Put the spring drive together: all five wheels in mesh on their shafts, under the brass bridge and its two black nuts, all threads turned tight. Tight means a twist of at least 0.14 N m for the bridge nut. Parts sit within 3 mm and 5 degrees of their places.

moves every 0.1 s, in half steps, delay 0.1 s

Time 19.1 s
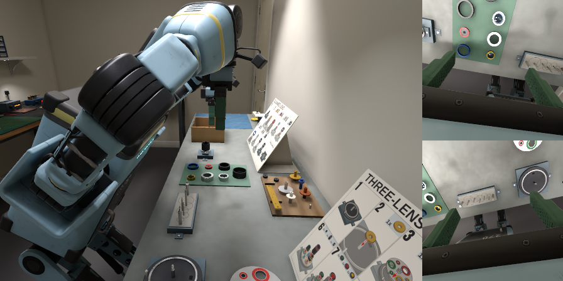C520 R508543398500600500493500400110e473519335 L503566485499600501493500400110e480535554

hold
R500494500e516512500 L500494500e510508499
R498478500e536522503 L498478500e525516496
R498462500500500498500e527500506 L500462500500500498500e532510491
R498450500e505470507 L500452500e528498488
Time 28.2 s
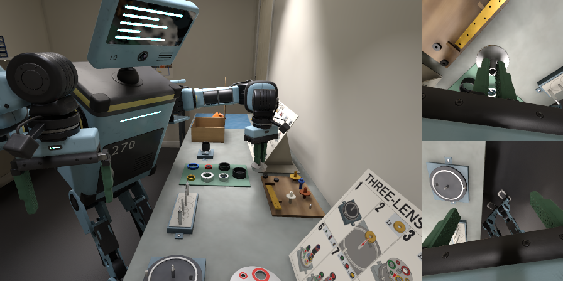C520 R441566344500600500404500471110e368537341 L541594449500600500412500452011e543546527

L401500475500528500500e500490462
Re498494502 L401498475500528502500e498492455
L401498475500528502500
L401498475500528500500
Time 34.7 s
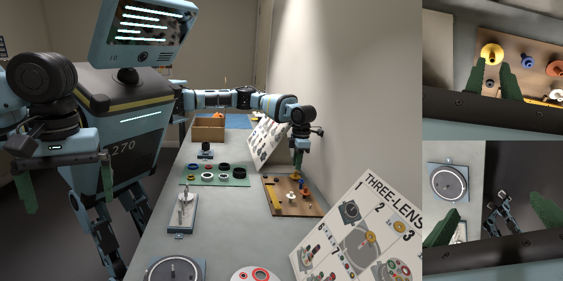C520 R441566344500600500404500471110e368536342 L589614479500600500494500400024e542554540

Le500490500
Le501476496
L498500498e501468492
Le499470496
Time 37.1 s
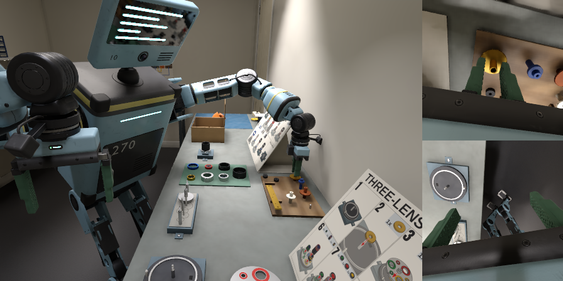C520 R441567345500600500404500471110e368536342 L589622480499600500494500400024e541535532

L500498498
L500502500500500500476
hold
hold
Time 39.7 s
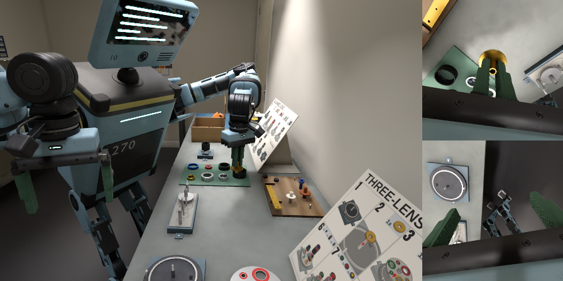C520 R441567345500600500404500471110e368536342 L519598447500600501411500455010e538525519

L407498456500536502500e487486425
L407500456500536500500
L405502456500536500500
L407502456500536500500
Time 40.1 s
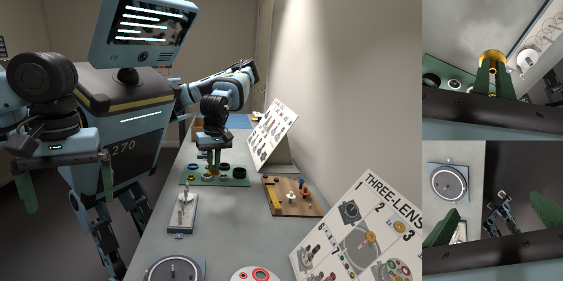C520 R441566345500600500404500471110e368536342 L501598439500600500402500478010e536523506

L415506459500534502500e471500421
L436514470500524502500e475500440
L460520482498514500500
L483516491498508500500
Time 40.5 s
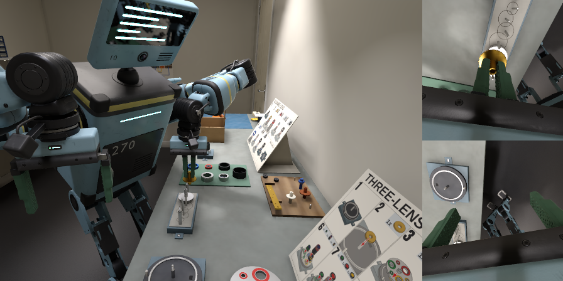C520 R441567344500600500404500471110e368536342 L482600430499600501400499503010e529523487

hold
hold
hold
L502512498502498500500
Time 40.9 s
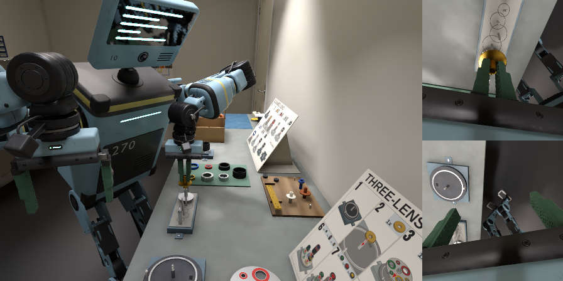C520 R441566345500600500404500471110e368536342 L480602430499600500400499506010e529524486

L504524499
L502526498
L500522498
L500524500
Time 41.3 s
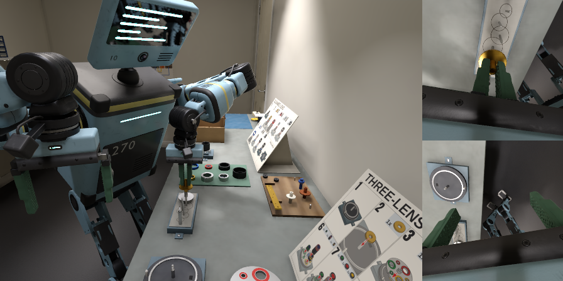C520 R441566344500600500404500471110e368536342 L481606429499600501400499505010e529527485

L500528500
L500538502
L502544500
L500540500
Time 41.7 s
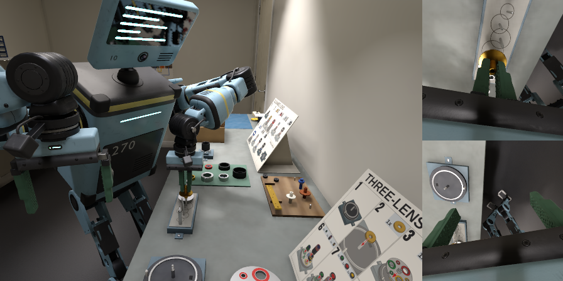C520 R441566344500600500404500471110e368536342 L481612429499600501400499505010e530530483

L500532502e497510490
L500518500
hold
hold
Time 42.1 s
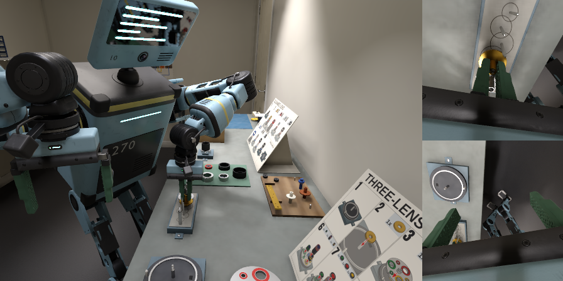C520 R441566345500600500404500471110e368536342 L481619429499600501400499505011e530533481

L502504502500498500513
R500500498
L500502500500500500500
hold
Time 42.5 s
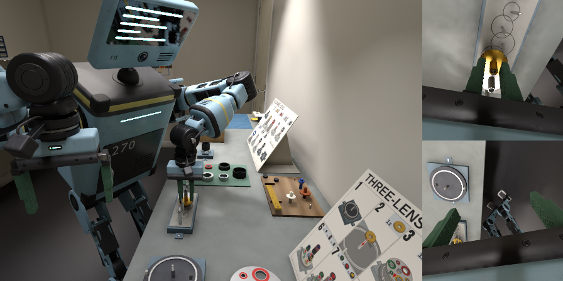C520 R441566344500600500404500471110e368536342 L481619430499600501400499504023e530533481

L500486500
L500462500
L518444503500496500500
L549438509500488500500
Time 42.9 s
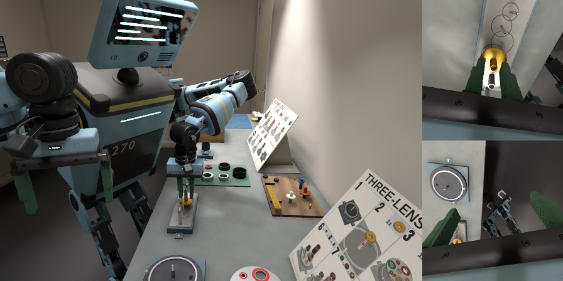C520 R441566344500600500404500471110e368536342 L481614429500600501400499504023e530530484

L581452516500482500500
L598472519500480500500e524488570
L606490520500478500500
L609496518500478500500
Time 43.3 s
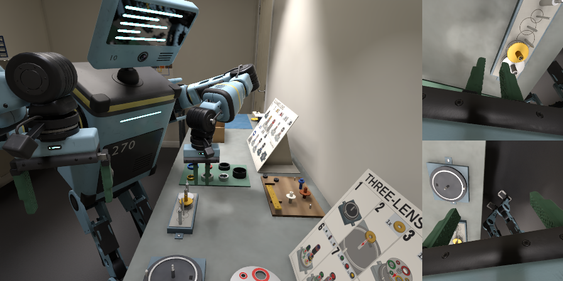C520 R441566344500600500404500471110e368536342 L500605433499600500400499490023e536527500

L608500520502478500500
L608500520500478498500
L608502520500480498500e510510542
L608502520500480498500e507508535
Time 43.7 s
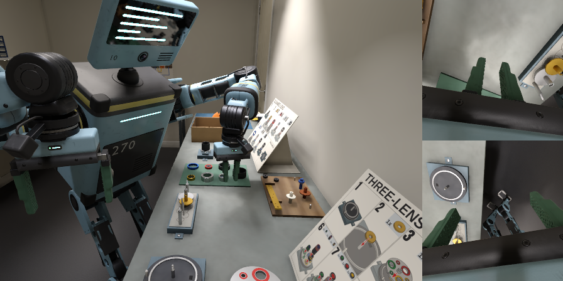C520 R441566344500600500404500471110e368536342 L524605437499600500404499474023e540531511

L609500518500478498500e506510527
L608500520500478500500e505510521
L608498520500478500500e506516515
L606502520500478498500e505516507
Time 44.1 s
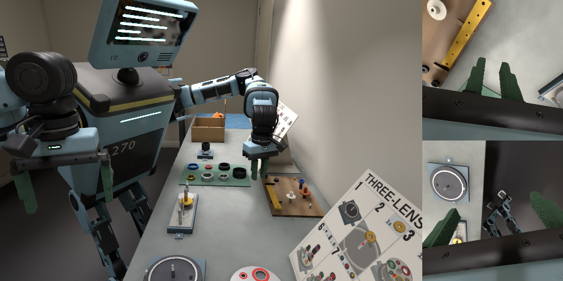C520 R441566344500600500404500471110e368536342 L548605441499600500409499458023e541534516

L606502520500478498500
L606502520500480498500
L604510519500480498500
L603520517500480498500
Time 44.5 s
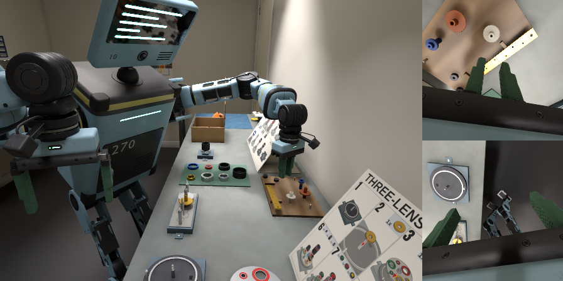C520 R441566344500600500404500471110e368536342 L569605444499600500416500446023e542537516

L581532514500482500500
L547540507500488500500
L520534501500494498500
L504516499
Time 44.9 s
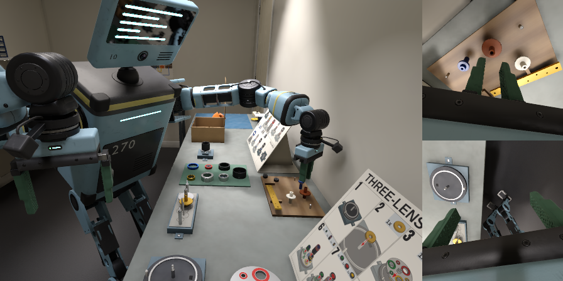C520 R441566344500600500404500471110e368536342 L586613448499600501424499435023e542545509

hold
hold
L500500500
L502510498e499498496
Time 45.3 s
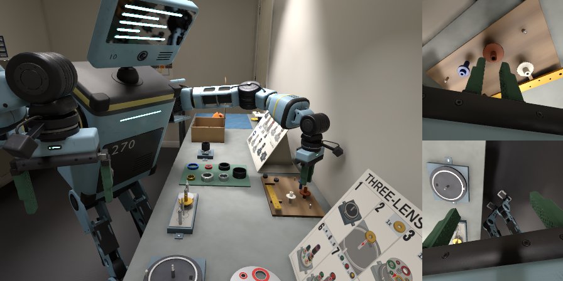C520 R441566344500600500404500471110e368536342 L586614447500600501424500435023e542545509

L505524495
L503532494498500500500
L501534496
L500526500
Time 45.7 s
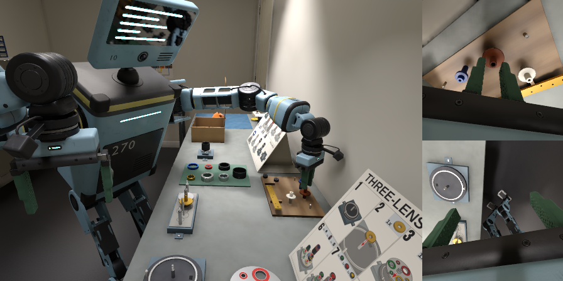C520 R441566344500600500404500471110e368536342 L587619447500600500424500435023e542548508

hold
hold
L500500500500500498476
hold
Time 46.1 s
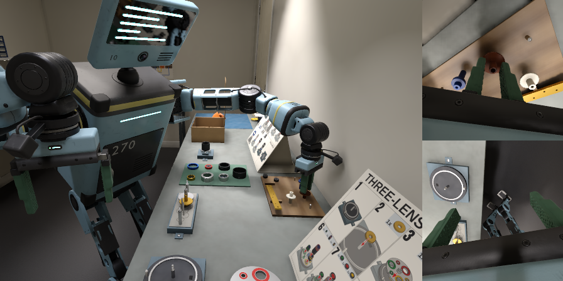C520 R441566344500600500404500471110e368536342 L587621447500600500424500435023e542549508

L500500500
hold
hold
hold
L500476500
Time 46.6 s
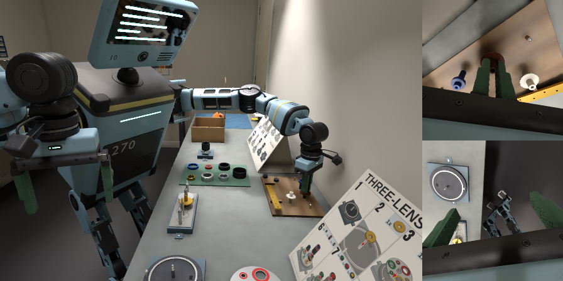C520 R441566344500600500404500471110e368536342 L587621447501600500424500435010e542549508

L498450500
L488426496500506500500
L475414494500514502500e494448515
L447420488500518502500
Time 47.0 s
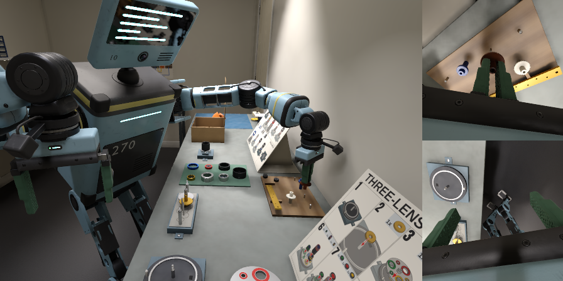C520 R441566344500600500404500471110e368536342 L585609446501600499422500437010e542544509

L422440482502518500500
L406464478502520500500
L399484475500520502500
L395496474500520502500e495480507
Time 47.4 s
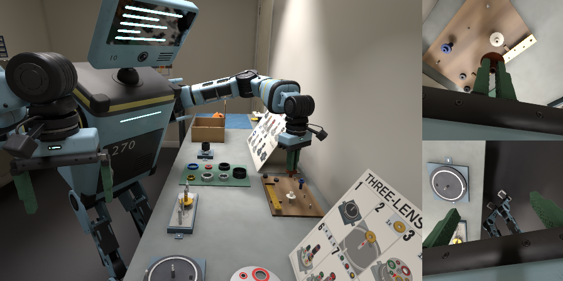C520 R441566344500600500404500471110e368536342 L565598442500600500413500451010e541533515

L397498475500518502500e494480499
L395500474500518502500e493480493
L395502474500520500500
L394500476500520500500
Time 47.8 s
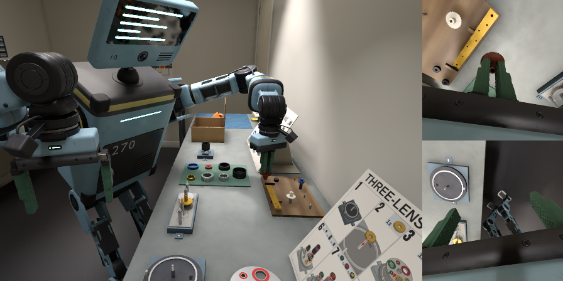C520 R441567344500600500404500471110e368536342 L542598436501600500407501464010e539529513

L395500474500520502500
L397500475500520502500
L397500475500520500500e486486456
L397500475500520500500e481482449
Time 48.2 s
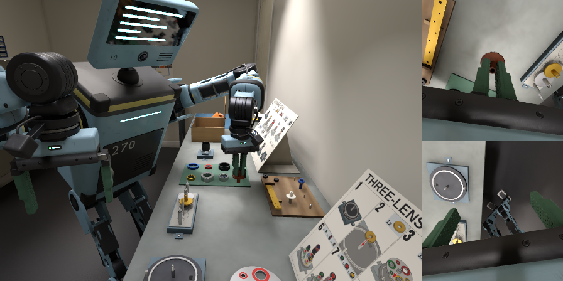C520 R441566344500600500404500471110e368536342 L518598431500600500402500479010e537526505

L394500476500520502500e478484444
L394500476500520502500e476484444
L396500477500518500500
L399504475500518500500
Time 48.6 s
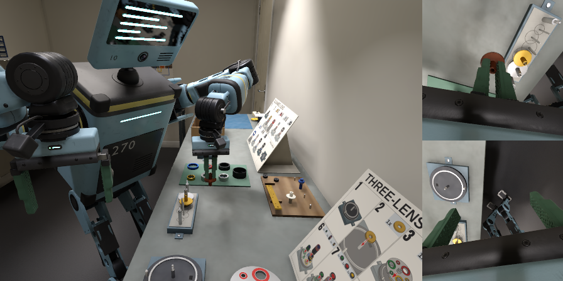C520 R441566344500600500404500471110e368536342 L495598426501600500400501494010e531523492

L405508476500518502500
L430516484500514502500
L457522492500508500500
L482516497
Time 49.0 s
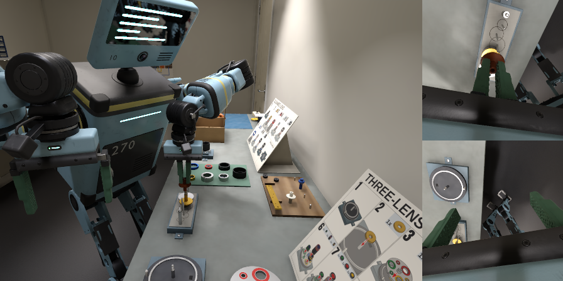C520 R441566344500600500404500471110e368536342 L479601423500600500400500504010e526524481

hold
L500500500500500502500
hold
hold
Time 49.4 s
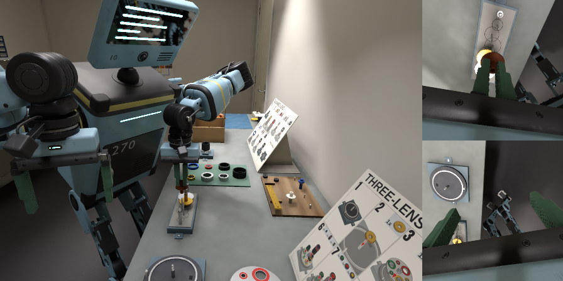C520 R441566344500600500404500471110e368536342 L478602423500600500400500504010e526524480

L500512498
L500522500
L500524500502502500500e497506492
L500522500
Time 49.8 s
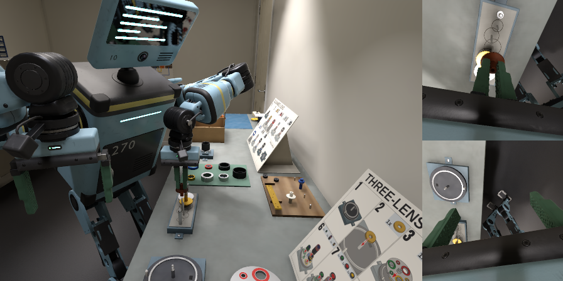C520 R441566344500600500404500471110e368536342 L478605423499600501400499505010e526526479

L498524500
L498530500
L500538500
L500542500
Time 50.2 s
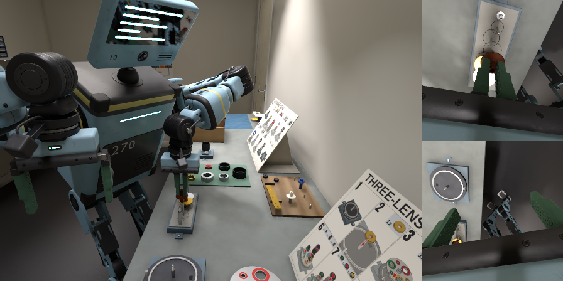C520 R441566344500600500404500471110e368536342 L478612422500600501400500505010e526529477

L500538500
L500532500
L500518500
hold
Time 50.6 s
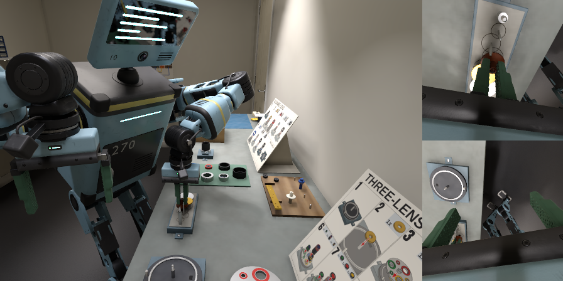C520 R441566344500600500404500471110e368536342 L478618422500600501400500505010e526533476

hold
L500506500500500500514
hold
hold
L500498500
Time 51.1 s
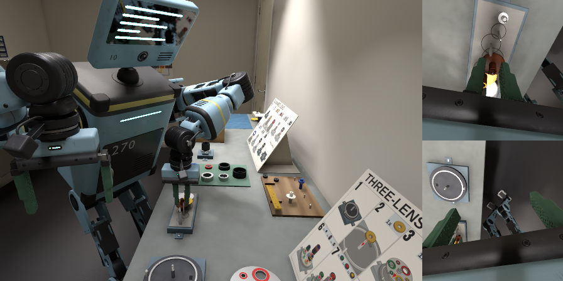C520 R441567344500600500404500471110e368536342 L478619422500600501400500505024e526534476

L500494500
Re500500500 L500474500e497480506
L506452501e498468514
L535442507
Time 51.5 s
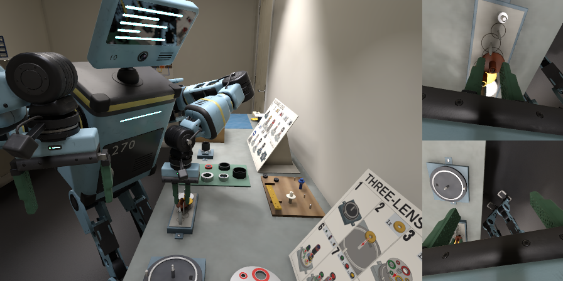C520 R441566344500600500404500471110e368536342 L478615422500600501400500505024e526530477

L567446514500498500500
L590462517
L603482517500498500500
L609496518e531508565
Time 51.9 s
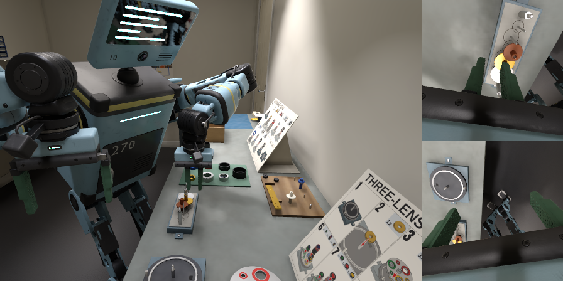C520 R441566344500600500404500471110e368536342 L491605425500600500400500504024e531527487

L608500520500498500500e524510556
L608500520e520510554
L608502520500498498500
L606500520500498498500
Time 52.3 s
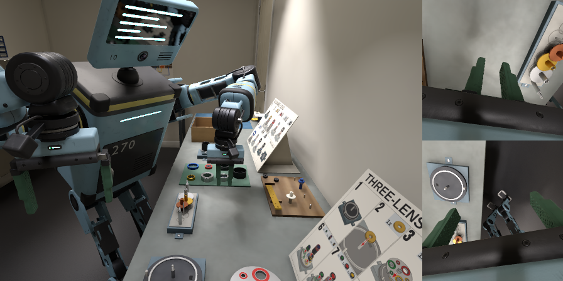C520 R441566344500600500404500471110e368536342 L515605429499600500400499503024e537529501

L607500518
L609500518500498500500
L608502520500496500500e507514519
L608502520e506510511
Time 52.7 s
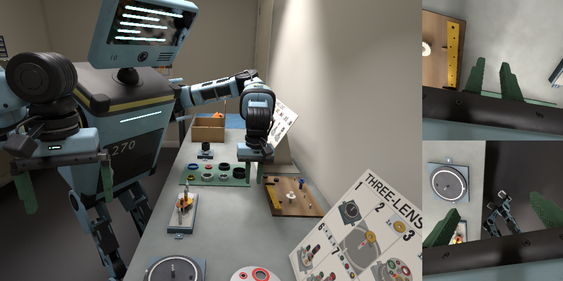C520 R441566344500600500404500471110e368536342 L542605433499600500400499501024e540535510

L606504520500498498500
L602514519
L593524516500498498500
L563534511
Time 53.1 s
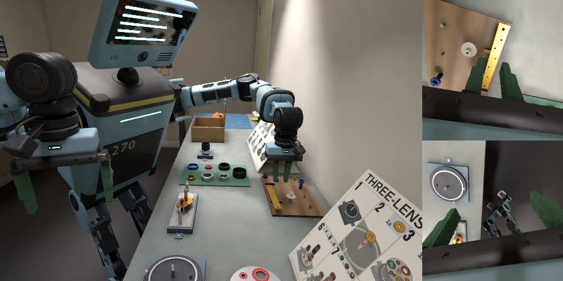C520 R441566344500600500404500471110e368536341 L562606437499600500400499500024e541538510

L532540505
L512526502
L502508498
hold
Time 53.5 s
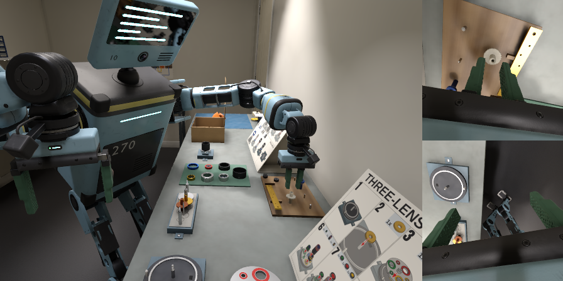C520 R441566344500600500404500471110e368536341 L572613438499600500400499499024e542544508

hold
L498516500
L498530502500498500500e500506498
L498534502
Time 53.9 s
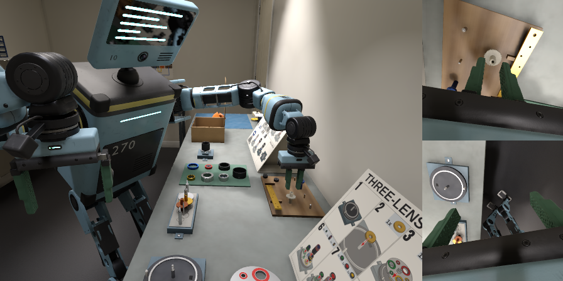C520 R441566344500600500404500471110e368536342 L572615438500600500400500499024e542544508

L498528500
L500516500
hold
L500500500
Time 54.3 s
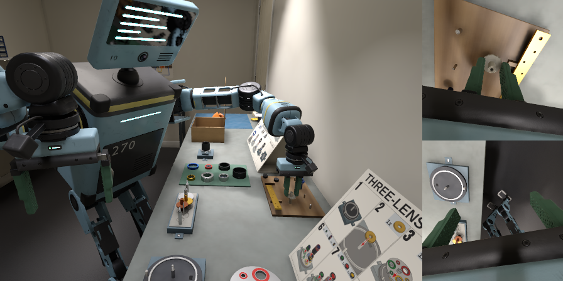C520 R441566344500600500404500471110e368536341 L571621438500600500400500498024e542546507

L500500500500500500476
hold
L500500500
hold
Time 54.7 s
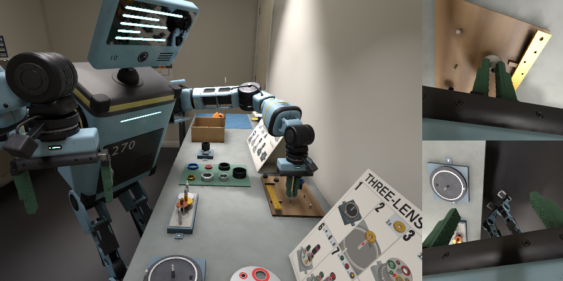C520 R441566344500600500404500471110e368536341 L571621438500600500400500498010e542546507

hold
hold
L500478500
L498452500
L490428497
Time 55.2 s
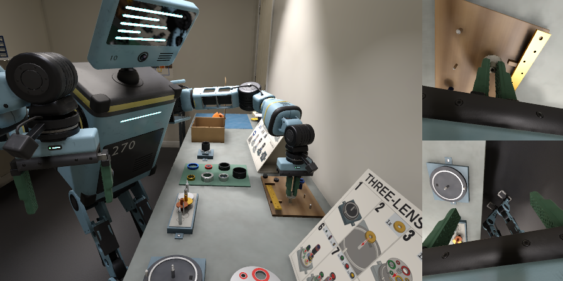C520 R441566344500600500404500471110e368536341 L571617438500600500400500498010e542544508

L477418495500502500500e495456507
L453422489e493452507
L430438484e491458505
L414458477500502500500e490464499
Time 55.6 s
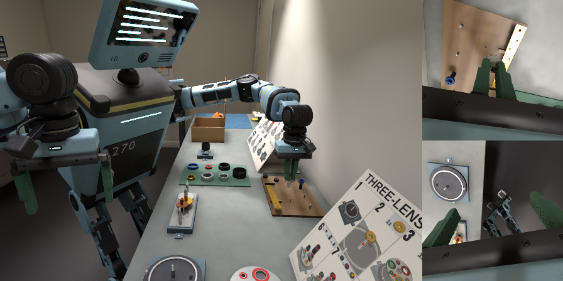C520 R441566344500600500404500471110e368536342 L564601437500600500400500499010e540534510

L405482476
L401496475502502502500
L399490471
L399500475500502500500e490482474
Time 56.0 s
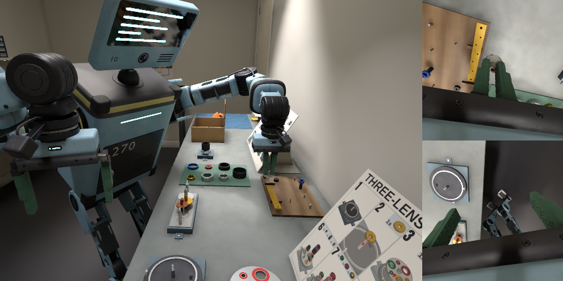C520 R441566344500600500404500471110e368537341 L543596431500600500400500501010e539530507

L399500473e487480468
L401500473500502502500e485484461
L401502475e484488457
L401500473500502502500e480486455
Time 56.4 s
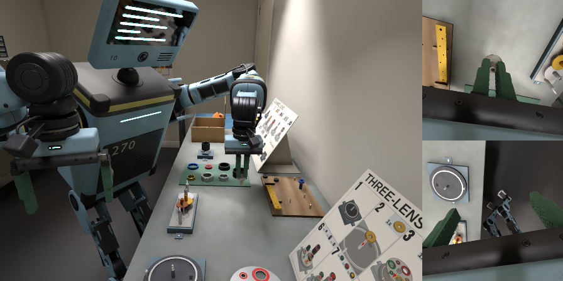C520 R441566344500600500404500471110e368536342 L520596426500600501400500502010e535526499

L399502473e475486448
L399500473500502500500
L401498475
L405504476500502502500
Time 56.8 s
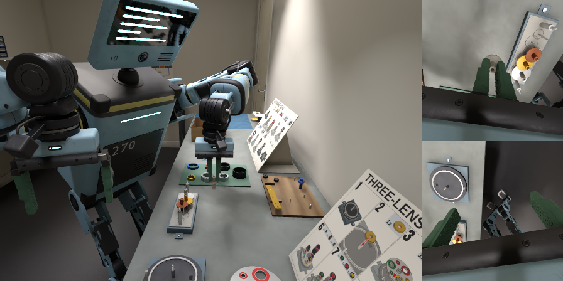C520 R441566344500600500404500471110e368537341 L498597420500600501400500503010e529523487

L410508477e464492444
L434516484
L461522490
L484516496
